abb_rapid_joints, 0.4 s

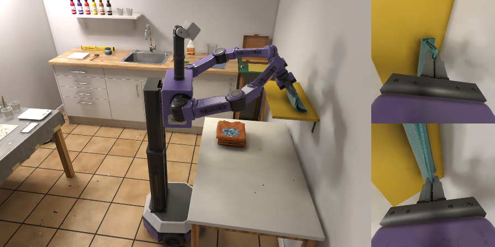R joints 104 11 101 58 31 103 -70, 711 -74 469, 62 -8 -78, 77 -10 63, 8. L joints 115 26 78 58 -65 -78 -41, 742 184 468, 62 -8 -78, 77 -9 63, 7. Torso joints 810. Base. Camera 127 -1414 1094, -2 85 -53, 100 3 0
T_ROB_R: MoveAbsJ [104.0,11.4,100.9,57.8,31.2,102.8,-70.3], vmax, fine, tool0;
T_ROB_R: g_MoveTo 8.0;
T_ROB_L: MoveAbsJ [115.0,26.2,78.0,58.3,-65.3,-77.6,-41.4], vmax, fine, tool0;
T_ROB_L: g_MoveTo 7.1;
Set_torso [810.3];
Set_base [0.0,0.0,0.0];

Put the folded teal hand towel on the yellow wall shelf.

T_ROB_R: MoveAbsJ [101.8,13.0,101.4,61.4,32.9,110.3,-72.5], vmax, fine, tool0;
T_ROB_R: g_MoveTo 5.0;
T_ROB_L: MoveAbsJ [114.9,28.0,76.1,62.2,-58.5,-84.9,-38.3], vmax, fine, tool0;
T_ROB_L: g_MoveTo 4.1;
